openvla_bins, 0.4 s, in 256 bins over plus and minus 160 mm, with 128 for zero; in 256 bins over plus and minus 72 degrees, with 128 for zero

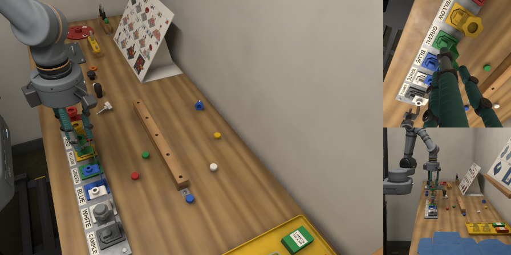R -288 28 715, -4 73 68, -16 -68 71, 40. Base. Camera 672, 4 -73 -69

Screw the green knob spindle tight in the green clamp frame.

128 128 128 132 65 68 79 128 128 128
